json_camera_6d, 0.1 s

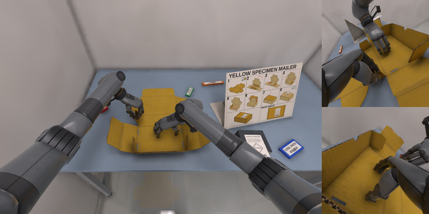R 31 140 790, -1 64 77, -100 3 -3, 76, tips 17 0 124, 28 92 125, 6 92 124, -17 94 121. L -129 51 804, 1 77 64, -100 4 -3, 1, tips 17 -35 124, 24 -53 125, 6 -53 125, -13 -53 121. Base. Head 0 50. Camera 1493, 0 -64 -76
{"right": {"position": [0.031, 0.140, 0.790], "rotation": [0.042, 0.768, -0.639, -0.999, 0.029, -0.031], "gripper": 0.076, "thumb": [0.017, 0.000, 0.124], "index": [0.028, 0.092, 0.125], "middle": [0.006, 0.092, 0.124], "ring": [-0.017, 0.094, 0.121]}, "left": {"position": [-0.129, 0.051, 0.804], "rotation": [0.048, 0.641, -0.766, -0.999, 0.039, -0.029], "gripper": 0.001, "thumb": [0.017, -0.035, 0.124], "index": [0.024, -0.053, 0.125], "middle": [0.006, -0.053, 0.125], "ring": [-0.013, -0.053, 0.121]}, "base": [0.000, 0.000, 0.000], "head": [0.001, 0.872]}

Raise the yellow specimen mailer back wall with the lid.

{"right": {"position": [0.033, 0.146, 0.796], "rotation": [0.039, 0.762, -0.646, -0.999, 0.033, -0.021], "gripper": 0.075, "thumb": [0.017, 0.001, 0.124], "index": [0.028, 0.093, 0.125], "middle": [0.006, 0.094, 0.125], "ring": [-0.017, 0.094, 0.121]}, "left": {"position": [-0.127, 0.054, 0.806], "rotation": [0.048, 0.660, -0.750, -0.999, 0.040, -0.028], "gripper": 0.000, "thumb": [0.020, -0.057, 0.115], "index": [0.023, -0.042, 0.119], "middle": [0.006, -0.047, 0.121], "ring": [-0.013, -0.049, 0.119]}, "base": [0.000, 0.000, 0.000], "head": [0.001, 0.872]}
